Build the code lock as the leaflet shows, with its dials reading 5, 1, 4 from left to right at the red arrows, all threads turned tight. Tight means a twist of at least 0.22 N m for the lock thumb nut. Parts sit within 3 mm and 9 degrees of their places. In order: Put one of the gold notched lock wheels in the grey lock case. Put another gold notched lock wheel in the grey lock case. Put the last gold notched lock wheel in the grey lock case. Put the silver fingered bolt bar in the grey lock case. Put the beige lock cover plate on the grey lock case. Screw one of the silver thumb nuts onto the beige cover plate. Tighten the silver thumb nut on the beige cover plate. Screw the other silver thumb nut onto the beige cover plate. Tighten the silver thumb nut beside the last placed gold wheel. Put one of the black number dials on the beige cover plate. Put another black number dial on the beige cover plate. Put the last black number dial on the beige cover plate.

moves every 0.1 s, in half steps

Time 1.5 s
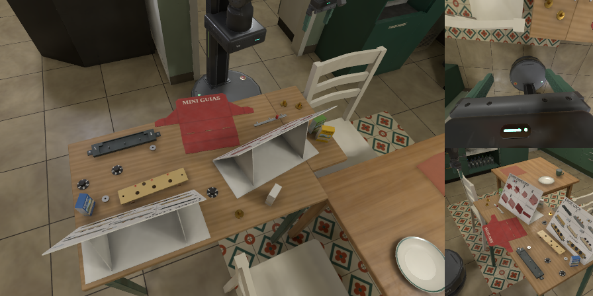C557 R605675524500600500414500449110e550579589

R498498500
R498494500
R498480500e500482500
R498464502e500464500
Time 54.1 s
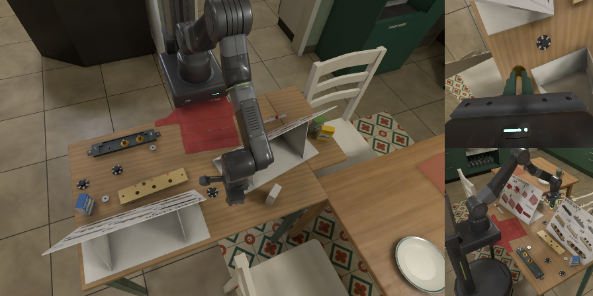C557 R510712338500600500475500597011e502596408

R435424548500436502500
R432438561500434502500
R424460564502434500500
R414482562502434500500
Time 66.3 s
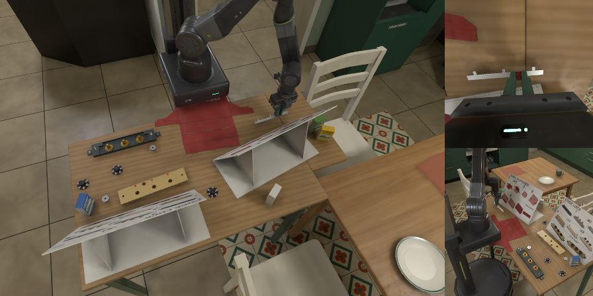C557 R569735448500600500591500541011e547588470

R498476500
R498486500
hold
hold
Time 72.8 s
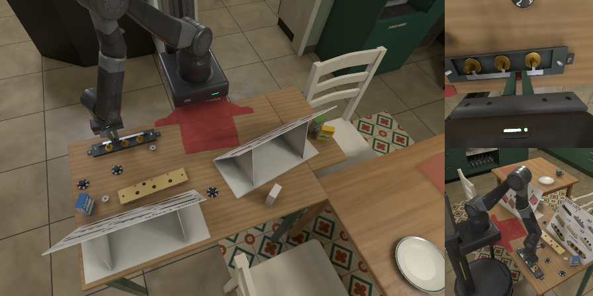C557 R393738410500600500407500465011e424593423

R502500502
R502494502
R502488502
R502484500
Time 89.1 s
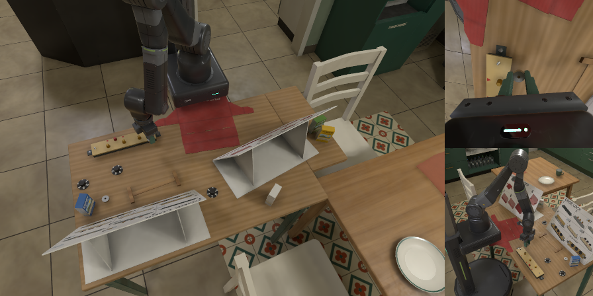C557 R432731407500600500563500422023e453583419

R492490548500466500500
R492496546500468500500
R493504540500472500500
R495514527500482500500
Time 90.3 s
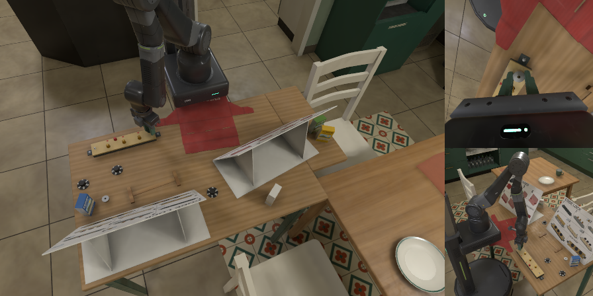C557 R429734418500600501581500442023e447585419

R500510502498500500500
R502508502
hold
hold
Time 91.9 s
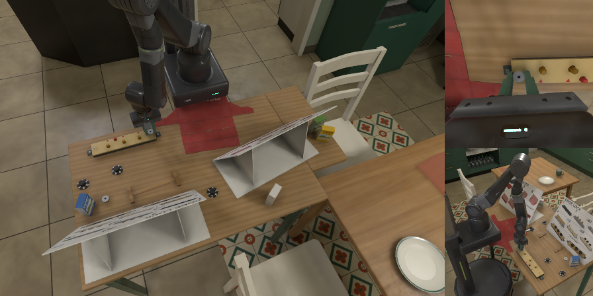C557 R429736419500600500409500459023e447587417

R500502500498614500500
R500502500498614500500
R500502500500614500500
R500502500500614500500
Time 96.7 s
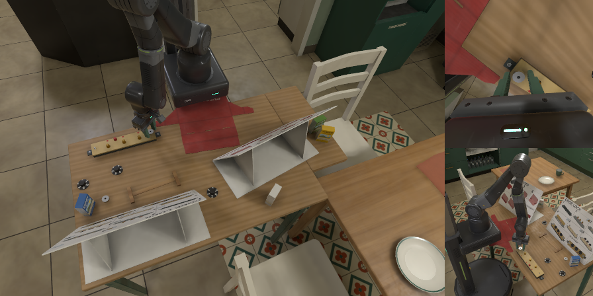C557 R429737419500600500454500411036e446587417

R500500502500386500500
R502498502500386500500
R502498502498396500500
R502498502498434500500
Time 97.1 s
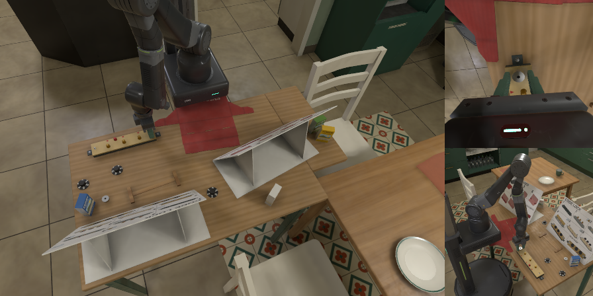C557 R429737418500600500543500410036e446587417

hold
R500500502500496500500
R500500502500500500464
hold
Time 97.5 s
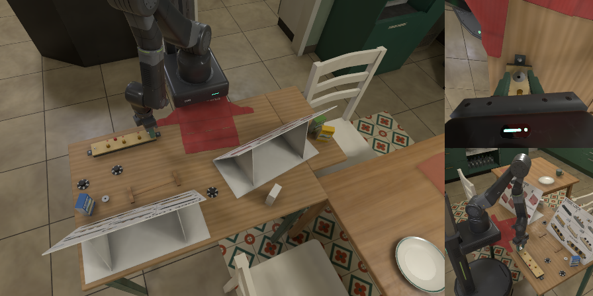C557 R429737419500600500553500415036e446587417

hold
hold
hold
hold
R502498502500508500500
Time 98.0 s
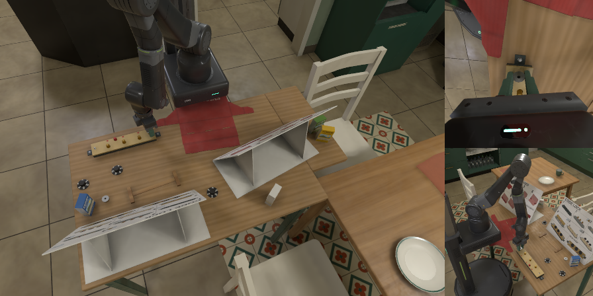C557 R429737419500600500552500415023e446587417

R502498502500546500500
R502498502500588500500
R502498500500608500500
R502498500500612500500
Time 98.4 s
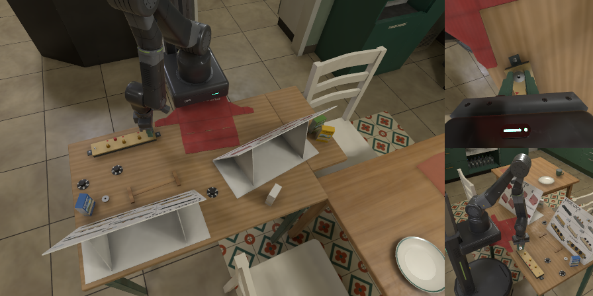C557 R429737419500600500512500401023e446587417

R502498500500614500500
R502498500500614500500
R502498500500614500500
R502498500500614500500
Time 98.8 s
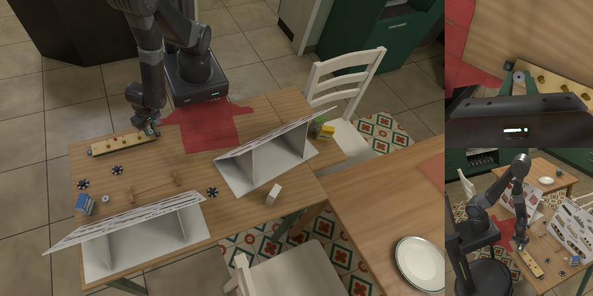C557 R429737419500600500427500432023e446587417

R502498500500612500500
R502498500500612500500
R502498500500614500500
R502498498500614500500
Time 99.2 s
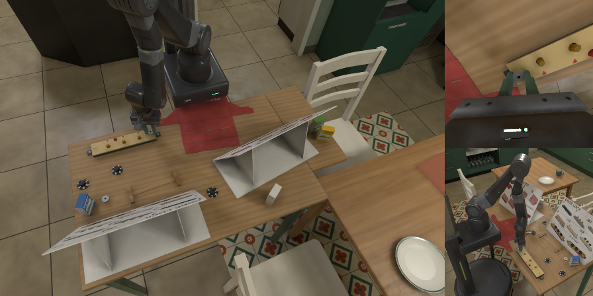C557 R429737419500600500400500509023e446587417

R500498498500614500500
R500498498500612500500
R500498498500612502500
R500498498500614502500
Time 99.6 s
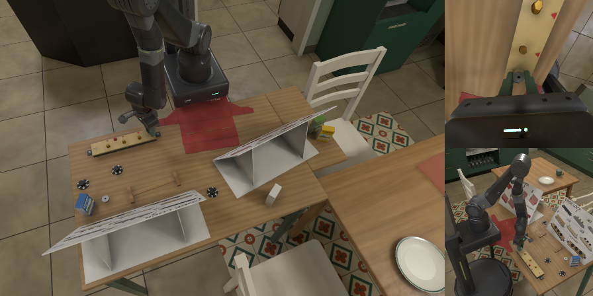C557 R429737419500600501440500580023e446587417

R500498500498614500500
R500498500498614500500
R500498500500614502500
R500498500500612502500
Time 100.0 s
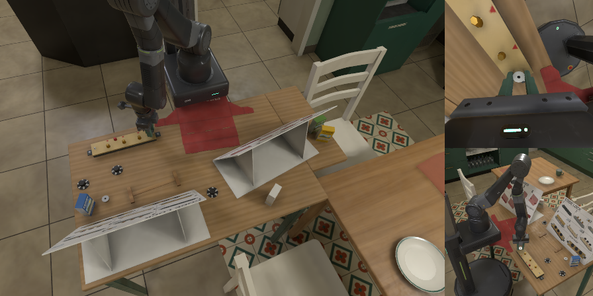C557 R429737419500600500519500598023e446587417

R500498500500612500500
R500498500498614500500
R500496500500614502500
R500496500500612502500
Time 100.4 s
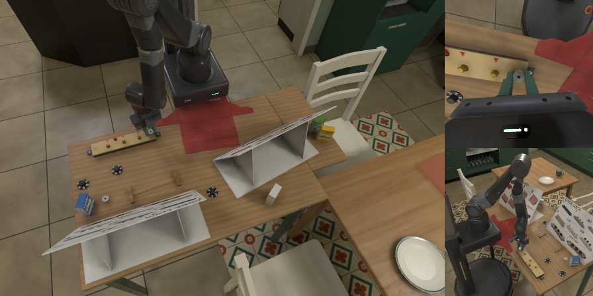C557 R429737418500600501586499551023e446587417

R500496502498612502500
R500496502498606500500
R500496502500568500500
hold
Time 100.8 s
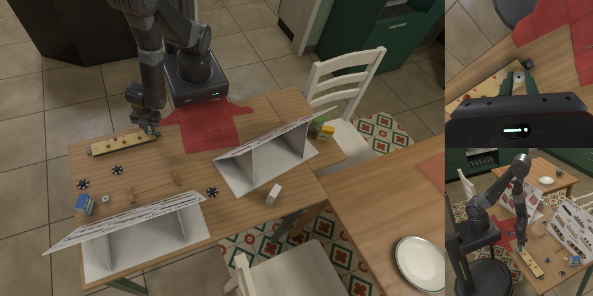C557 R429737418500600500599500484023e446587417

hold
hold
R500496502500500502513
hold
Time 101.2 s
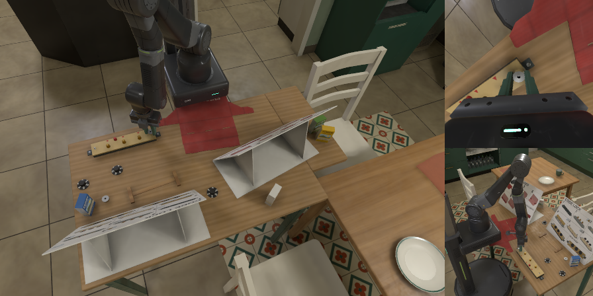C557 R429737418500600500598500482023e446587417

hold
hold
hold
hold
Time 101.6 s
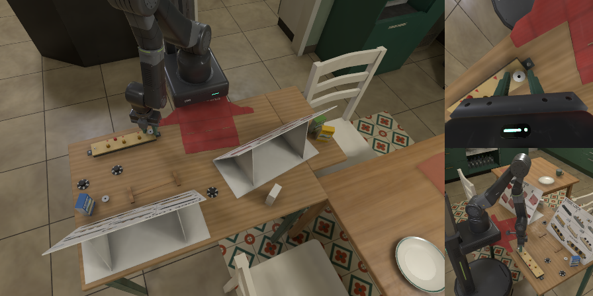C557 R429737419500600501598500482036e446587417

R502500502500476500500
R502500502500430500500
R502500502500398500500
R502498502500388500500
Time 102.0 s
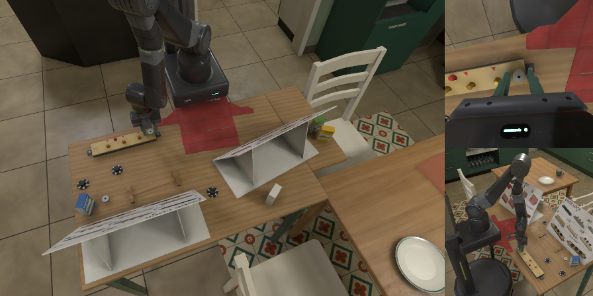C557 R429737419499600500593500536036e447587417

R500498502500388498500
R500498500500388498500
R500500500500388500500
R502500502500386500500
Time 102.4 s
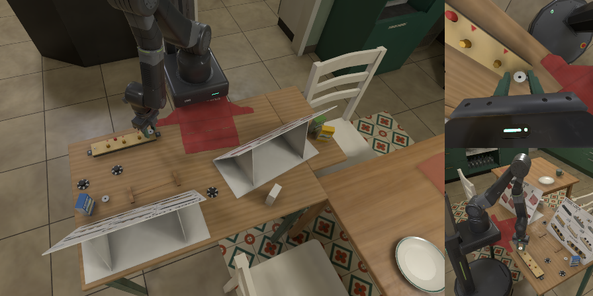C557 R429737418500600500537500593036e446587417

R503500504500386500500
R500498502500386500500
R500498502500388500500
R502498502500388500500
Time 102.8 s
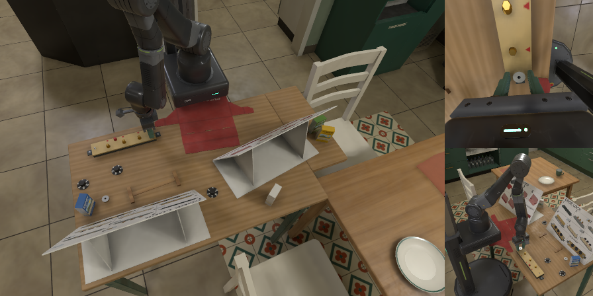C557 R429737418500600500455500589036e446587417

R502500502500386500500
R502500502500386500500
R500498502500388500500
R500498502500388500500
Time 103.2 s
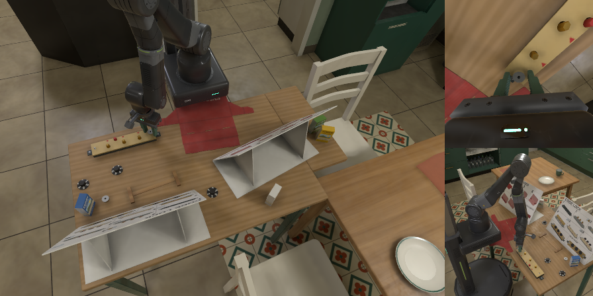C557 R429737419500600500404500527036e446587417

R500498502500386500500
R502500502500386500500
R502500502500388500500
R502498500500388500500
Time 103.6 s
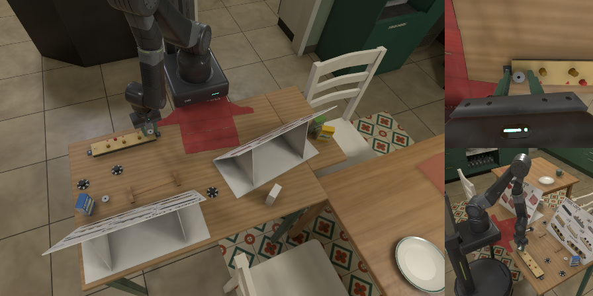C557 R429737419500600500416500446036e446587417

R500498500500386500500
R500498502500386500500
R501500504500388500500
R502500502498388500500
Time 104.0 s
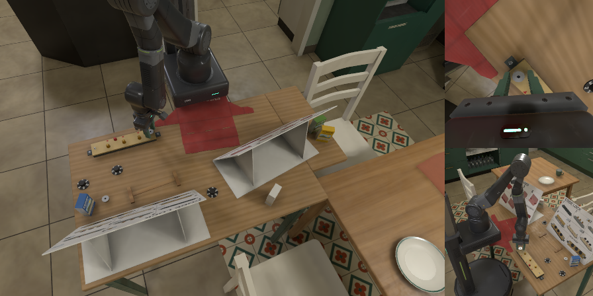C557 R429737419500600501484501401036e446587417

R502500502498386500500
R502498502500386500500
R500498502500412500500
R500498500500458500500
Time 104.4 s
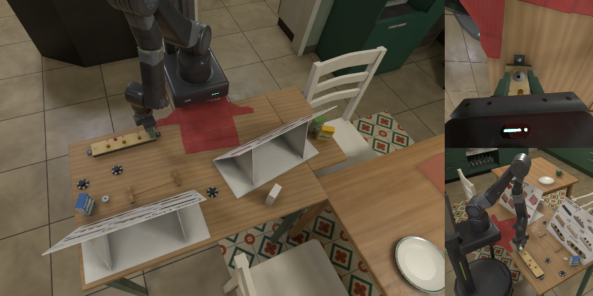C557 R429737418500600500551500414036e446587417

hold
hold
R502500502500500500464
hold
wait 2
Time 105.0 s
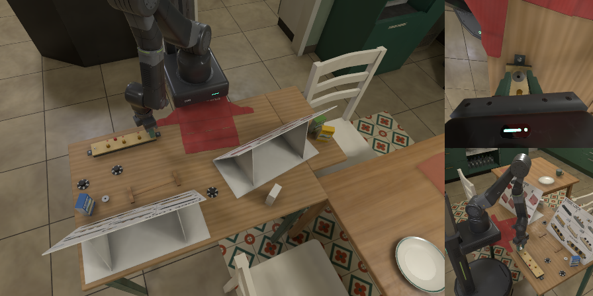C557 R429737419500600501553500415024e446587417

hold
hold
R500498500498524502500
R500498500498570502500
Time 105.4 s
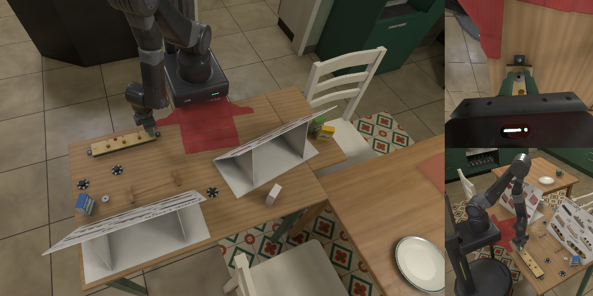C557 R429737419500600500541501409023e446587417

R500498500498602500500
R502498500498612500500
R502498500500612500500
R502498500500612500500
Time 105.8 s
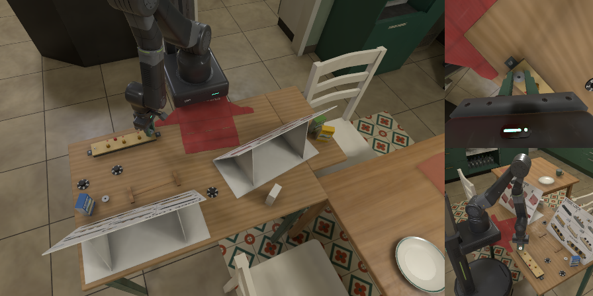C557 R429737419500600500461500408023e446587417

R500498500500614500500
R500498500500614502500
R500498500500614502500
R502498500498612500500
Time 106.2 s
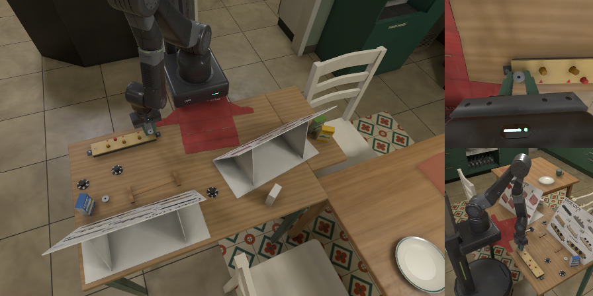C557 R429737419500600501405500468023e446587417

R502498500498612500500
R500498500498614500500
R500498500500614500500
R500498500500612500500
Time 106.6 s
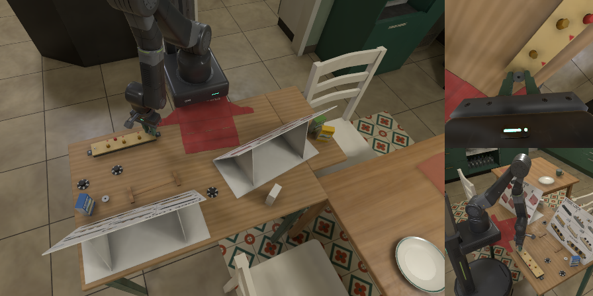C557 R429737419500600500408500539023e446587417

R500498500500612502500
R500498500500614502500
R500498500500614502500
R500498500498614502500
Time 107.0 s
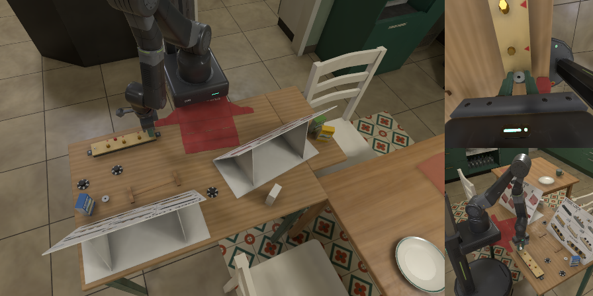C557 R429737419500600501468500595023e446587417

R500498500498612502500
R500498500500612500500
R500496500500614500500
R500496500498614500500
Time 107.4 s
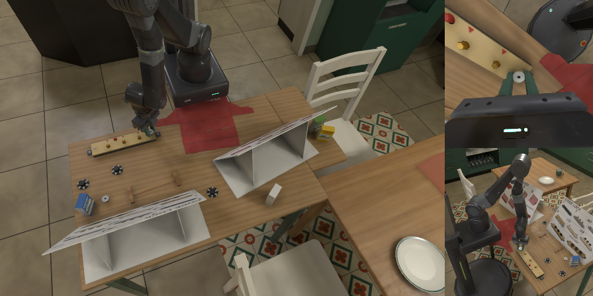C557 R429737419500600500549499587023e446587417

R500496500498614500500
R500496500500612502500
R500496500500612502500
R500496500498614502500
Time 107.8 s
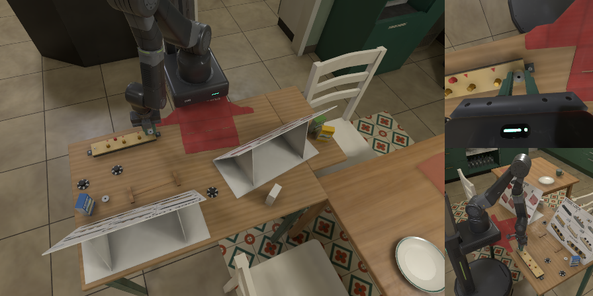C557 R429737419500600501599500512023e446587417

R500496500498590500500
R500496500498544500500
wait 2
R500496500498500500513
hold
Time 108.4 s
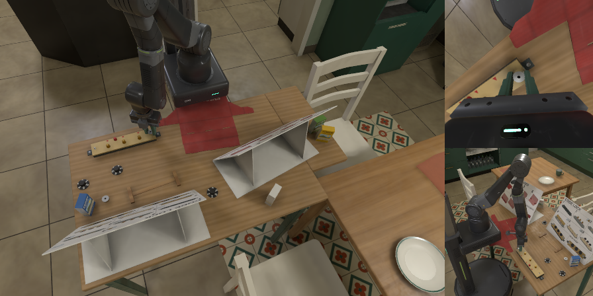C557 R429737419500600500598500482023e446587417

hold
hold
hold
hold
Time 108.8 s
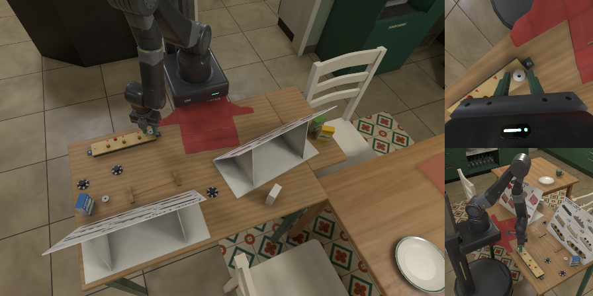C557 R429737418500600500598500482036e446587417

R503500504500490500500
R503500504500452502500
R502500502500412502500
R502498502500392500500
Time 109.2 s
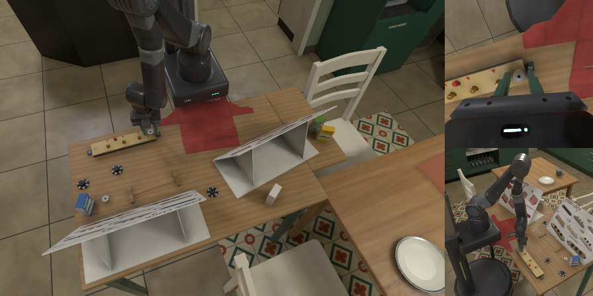C557 R429737418499600500597500525036e446587417

R500498500500388500500
R500498502500386500500
R502500502502386500500
R502500502500388500500
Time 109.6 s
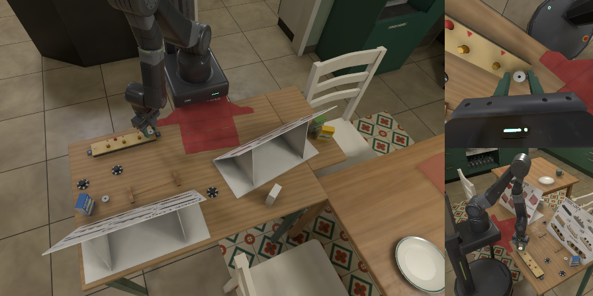C557 R429737418500600500555500584036e446587417

R502500502500388500500
R500498502500386500500
R500498502500386500500
R500498502500388500500
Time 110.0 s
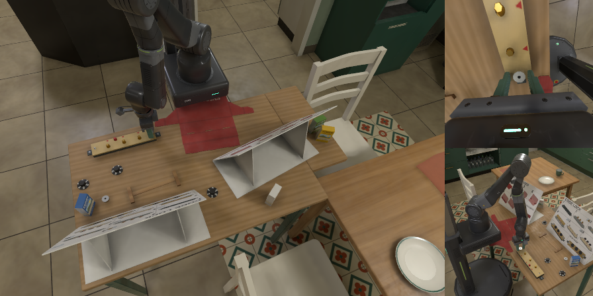C557 R429737418500600500465500594036e446587417

R502498502500388500500
R502500502500386500500
R502500502500386500500
R500498502500388500500
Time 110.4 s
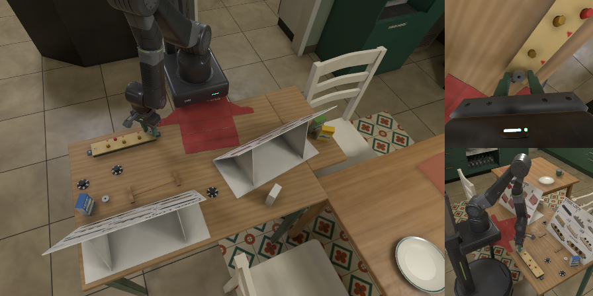C557 R429737418500600500407500536036e446587417

R500498502500388502500
R500500502500386502500
R502500502500386500500
R502498500500388500500
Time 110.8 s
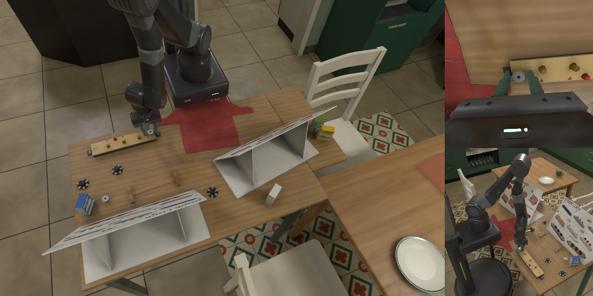C557 R429737418500600500411500455036e446587417

R502498502500388500500
R502498502500386500500
R500498502500386500500
R500500502500388500500
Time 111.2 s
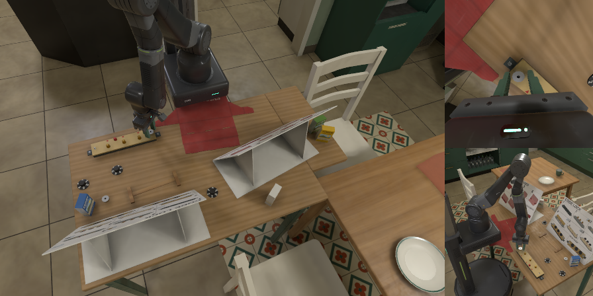C557 R429737418500600500474500404036e446587417

R500500502500388500500
R500500502500386502500
R502498502500394500500
R502498502500434500500
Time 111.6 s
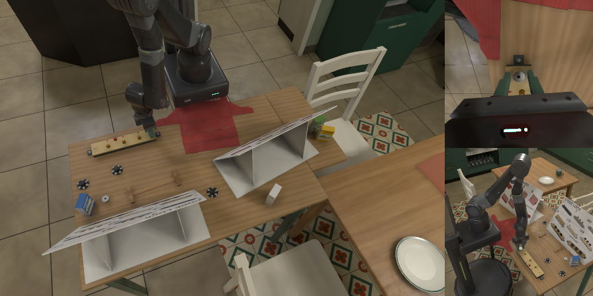C557 R429737419500600501543501410036e446587417

R500498500498476500500
hold
R502500502500500500464
hold
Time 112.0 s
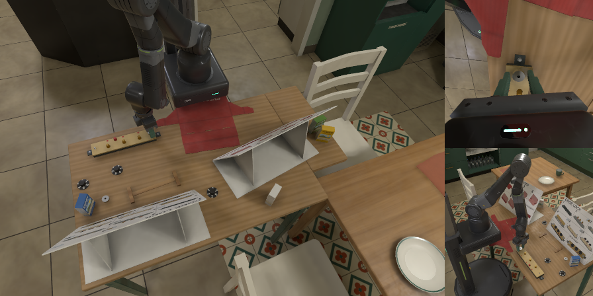C557 R429737418500600500553500415036e446587417

hold
R500498502
hold
hold
R500498500500508500500
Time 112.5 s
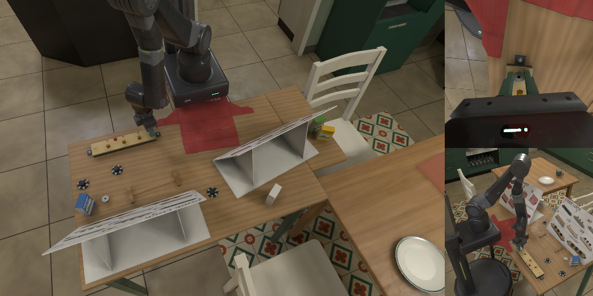C557 R429737419500600500552500415023e446587417

R500498500500546500500
R500498500500588500500
R500498500500610500500
R500498500500616502500
